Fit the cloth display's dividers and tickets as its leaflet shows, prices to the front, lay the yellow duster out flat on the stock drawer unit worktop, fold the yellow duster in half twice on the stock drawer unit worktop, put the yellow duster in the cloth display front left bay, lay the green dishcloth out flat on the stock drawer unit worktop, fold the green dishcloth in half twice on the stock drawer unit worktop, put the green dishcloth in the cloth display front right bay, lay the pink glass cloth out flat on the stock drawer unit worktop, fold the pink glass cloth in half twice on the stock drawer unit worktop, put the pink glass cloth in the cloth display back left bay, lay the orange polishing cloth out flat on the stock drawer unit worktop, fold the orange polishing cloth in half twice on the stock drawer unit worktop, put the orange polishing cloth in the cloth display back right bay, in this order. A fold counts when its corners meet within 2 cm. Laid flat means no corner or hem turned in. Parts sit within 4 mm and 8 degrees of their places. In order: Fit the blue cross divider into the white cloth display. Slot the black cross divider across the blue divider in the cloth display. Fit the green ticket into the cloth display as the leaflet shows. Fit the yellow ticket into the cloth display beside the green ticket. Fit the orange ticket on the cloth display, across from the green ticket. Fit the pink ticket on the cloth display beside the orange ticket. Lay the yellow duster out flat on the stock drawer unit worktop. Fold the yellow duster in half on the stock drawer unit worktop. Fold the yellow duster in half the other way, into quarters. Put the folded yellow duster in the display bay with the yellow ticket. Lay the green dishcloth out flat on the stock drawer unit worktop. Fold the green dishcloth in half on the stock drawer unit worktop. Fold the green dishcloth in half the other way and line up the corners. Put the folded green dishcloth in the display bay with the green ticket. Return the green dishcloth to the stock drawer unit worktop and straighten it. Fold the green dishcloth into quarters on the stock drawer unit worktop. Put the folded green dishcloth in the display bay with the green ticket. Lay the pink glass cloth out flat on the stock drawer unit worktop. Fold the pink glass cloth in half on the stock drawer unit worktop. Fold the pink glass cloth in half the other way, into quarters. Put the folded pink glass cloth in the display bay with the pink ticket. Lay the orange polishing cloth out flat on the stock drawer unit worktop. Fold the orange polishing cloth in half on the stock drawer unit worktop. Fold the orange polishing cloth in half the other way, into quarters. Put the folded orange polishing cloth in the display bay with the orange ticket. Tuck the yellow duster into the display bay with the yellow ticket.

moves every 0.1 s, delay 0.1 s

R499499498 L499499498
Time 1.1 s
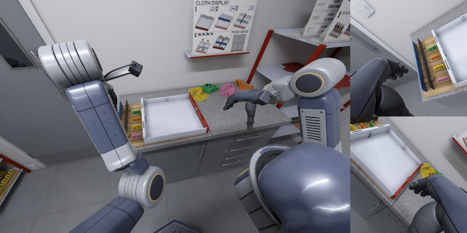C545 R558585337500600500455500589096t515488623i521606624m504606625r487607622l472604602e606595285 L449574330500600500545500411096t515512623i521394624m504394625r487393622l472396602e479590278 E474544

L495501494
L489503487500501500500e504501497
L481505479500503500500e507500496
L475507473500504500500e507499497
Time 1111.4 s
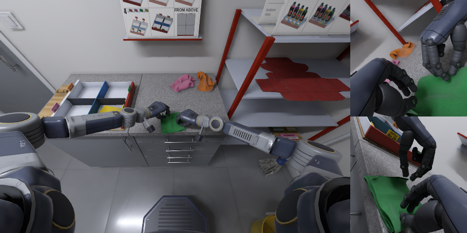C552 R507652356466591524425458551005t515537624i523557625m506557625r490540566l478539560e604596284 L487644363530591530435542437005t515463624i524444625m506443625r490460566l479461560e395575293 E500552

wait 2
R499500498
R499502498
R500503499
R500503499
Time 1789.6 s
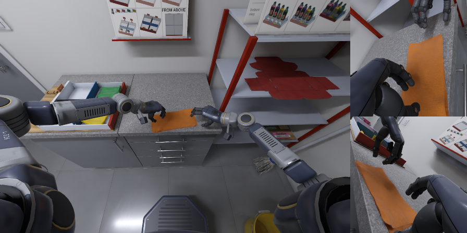C552 R530643355456585528428447546068t515505624i523588625m507589625r490540566l479539559e607607263 L477642356510599508422513438030t515476624i523430625m506431625r490460566l479461560e393563294 E500552

R481501502t500506500i500496500m500497500e496497511 L498507493504500496500
R481501502500501500500t500503500i500498500 L499507492504500495500
R482501503t500506500i500496500m500497500 L499507492503500495500
R482502503500502500500t500501500i500499500 L499507492503500496500
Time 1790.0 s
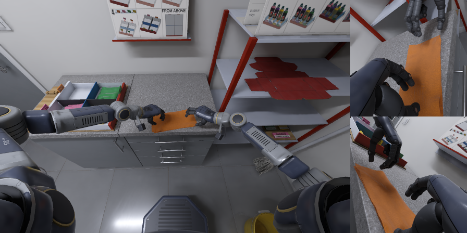C552 R522644357456585528429448547062t515509624i523585625m507586625r490540566l479539559e605607268 L476646354517598513424522439030t515476624i523430625m506431625r490460566l479461560e390570289 E500552

R483503502 L500507494503500497500
R484505501t500499500 L500509494502500497500
R485508501t500499500 L501510495
R486510501e491504507 L500510497
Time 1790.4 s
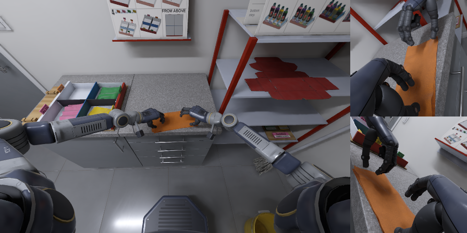C552 R515646358456585529430448548059t515510624i523584625m507585625r490540566l479539559e603608272 L476650352522596517425528440030t515476624i523430625m506431625r490460566l479461560e389577285 E500552

R489509500 L500508498
R493506500 L500506498
R497502499
hold
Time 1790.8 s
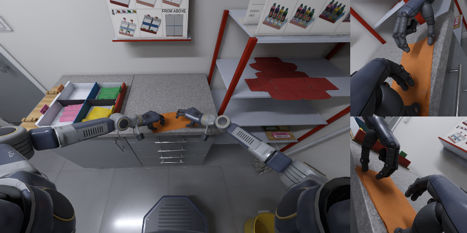C552 R510650359456585529430448548060t515510624i523584625m507585625r490540566l479539559e600609273 L476654351522596517425527440030t515476624i523430625m506431625r490460566l479461560e389580284 E500552

hold
hold
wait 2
R500499500
hold
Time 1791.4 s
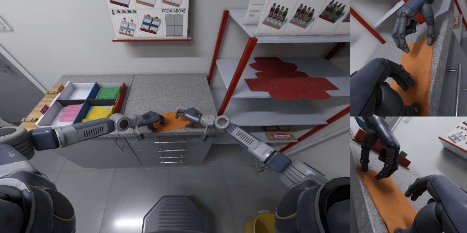C552 R510650359456585529430448548060t515510624i523584625m507585625r490540566l479539559e600609273 L476653351522596517425527440030t515476624i523430625m506431625r490460566l479461560e389580284 E500552

hold
R501499499
hold
L501500499
L501502499
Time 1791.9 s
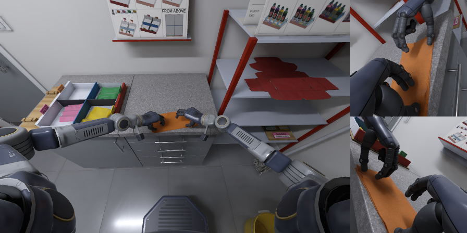C552 R510650359456585529430448548060t515510624i523584625m507585625r490540566l479539559e600609273 L476653351522596517425527440030t515476624i523430625m506431625r490460566l479461560e389580284 E500552

L501503498
L500503498
L500502499
L500502499
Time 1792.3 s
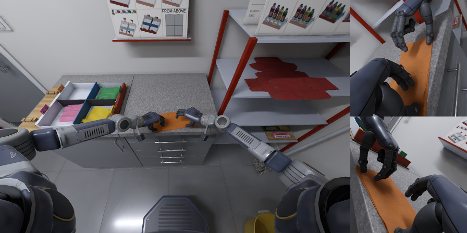C552 R510650359456585529430448548060t515510624i523584625m507585625r490540566l479539559e600609274 L476655351522596517425528440029t515475624i523430625m506431625r490460566l479461560e390581284 E500552

Lt500501501
hold
Lt500502501
L501501499
Lt499503501
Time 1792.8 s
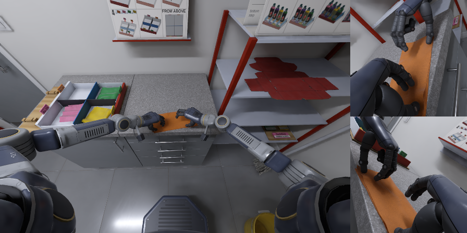C552 R510650359456585529430448548060t515510624i523584625m507585625r490540566l479539559e600610274 L476655351522596517425527440028t515474624i523430625m506431625r490460566l479461560e390581284 E500552

hold
Lt500503500
Lt500503500
R500501499 Lt500504500
R500503499 L500501499
R500503499
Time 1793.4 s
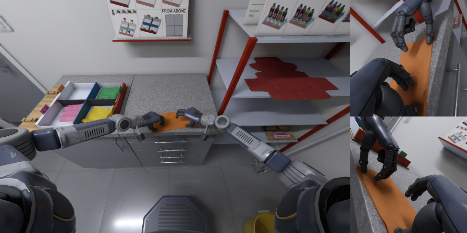C552 R510650359456585529430448548060t515510624i523584625m507585625r490540566l479539559e600610273 L477654351522596517425527440029t515475624i523430625m506431625r490460566l479461560e390581284 E500552

R500502499
R501502499
hold
R502500500t500498500 Lt500504501
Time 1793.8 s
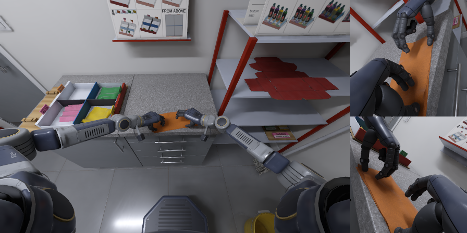C552 R511651359456585529430448548058t515511624i523584625m507585625r490540566l479539559e599611273 L477654351522596517425528440030t515475624i523430625m506431625r490460566l479461560e390581284 E500552

R503500500
R506500500t500497500
R507500500
R507500500 Lt499504501
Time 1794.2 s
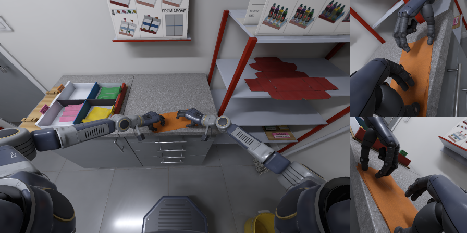C552 R512651359456585529430448548058t515511624i523584625m507585625r490540566l479539559e600611272 L477654351522596517425528440030t515475624i523430625m506431625r490460566l479461560e390581284 E500552

R507500500t499496500
R508500501
R508500501
R508500500t498495500
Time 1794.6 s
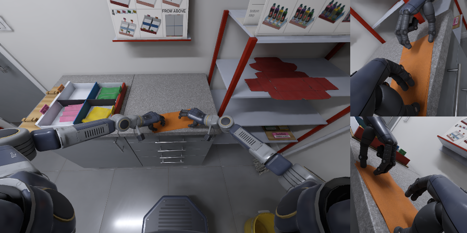C552 R515651360456585529430448548058t516511624i523584625m507585625r490540566l479539559e600612270 L477654351522596517425528440029t515475625i523430625m506431625r490460566l479461560e390581284 E500552

R508500500
R508500500
R508500500t498494500
R507500500 Lt499505500
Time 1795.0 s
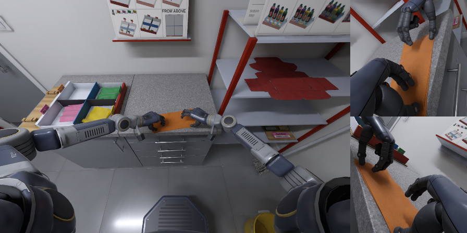C552 R519651360456585529430448548059t516510624i523584625m507585625r490540566l479539559e600612269 L477654351522596517425528440029t515475625i523430625m506431625r490460566l479461560e390581284 E500552

R507500500t497494500
R508500501
R508500500
R507500500 Lt499506501
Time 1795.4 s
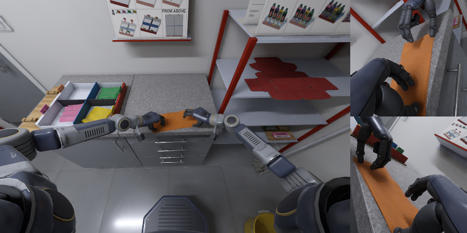C552 R522651360456585529430448548060t516509625i523584625m507585625r490540566l479539559e601612268 L477654351522596517425528440029t515475624i523430625m506431625r490460566l479461560e390581284 E500552

R506500500
R504500500
R502500500
hold
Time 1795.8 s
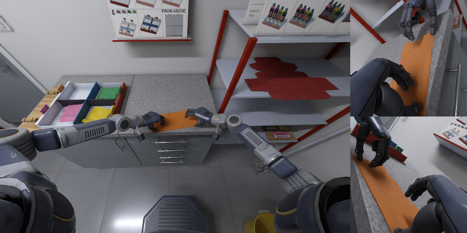C552 R524651360456585529430448548061t515509625i523584625m507585625r490540566l479539559e601612267 L477654351522596517425528440030t515475624i523430625m506431625r490460566l479461560e390581284 E500552

Rt497496499
hold
R500499499
R500499499
Rt498498500
R500500499
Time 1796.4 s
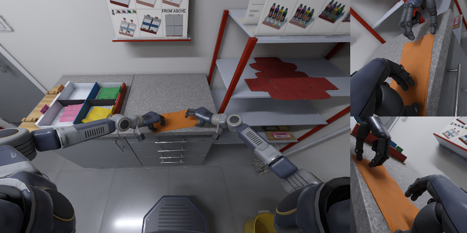C552 R524651360456585529430448548063t513507624i523584625m507585625r490540566l479539559e601612267 L477654351522596517425528440030t515476624i523430625m506431625r490460566l479461560e390581284 E500552

Lt500506501
Rt500500501
hold
Rt501500500
Rt501500499
R499499499t501499499i500498500m500499500 L499501498
R499496499t501500500i500501501m500500501 L499497498
R500492498i500502500m500501500 L499493498t500504500
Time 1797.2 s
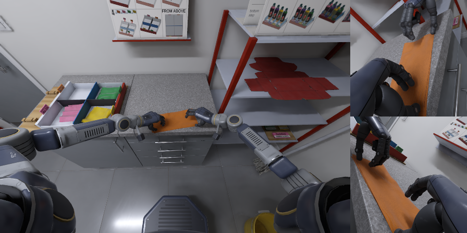C552 R524650360456585529430448548061t515508624i523583625m507584625r490540566l479539559e601612267 L476654351522596517425527440033t515478625i523430625m506431625r490460566l479461560e389580284 E500552

R502489495501500500500 L500489499500500501500t500502500
R504488491501500501500t500499500i500502500m500502500 L501487500499501503500t500497499
R506489488501500501500 L502487500498501504500t500496499
R507491485501499501500 L502488500497501504500
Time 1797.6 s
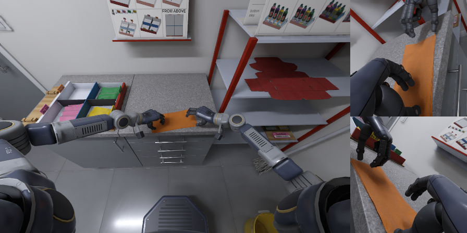C552 R526646357456585530430447548064t515508624i523586625m507586625r490540566l479539559e604611264 L476649351518597515423524440032t515478624i523430625m506431625r490460566l479461560e390573287 E500552

R507491484502499502500i500501500 L501489500497501504500t500498500e505484510
R507492486t500499500m500501500 L501490500498501504500e505485509
R505494488501499501500 L501492499498502503500t500499500e504490507
R503496492 L500494499498501502500e503495504
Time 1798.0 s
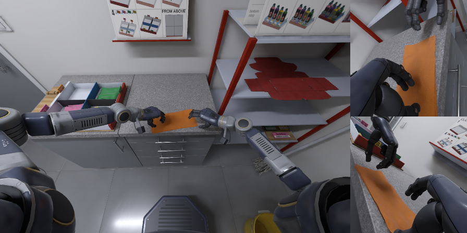C552 R529643352454583531431444545065t515507624i523587625m507587625r490540566l479539559e605612257 L476645352513599511421517441030t515476624i523430625m506431625r490460566l479461560e391566291 E500552

R501498496
R500499498
hold
hold
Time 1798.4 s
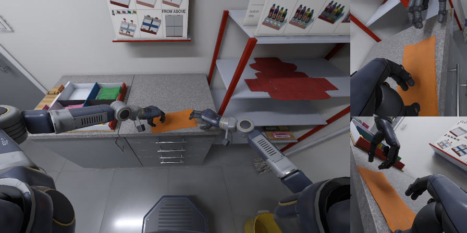C552 R529643351454583531431444545066t515507624i523587625m507587625r490540566l479539559e605612255 L476645352512599510421515441030t515476624i523430625m506431625r490460566l479461560e391566291 E500552

hold
B507500500
B517500499
B523499499
B519499499
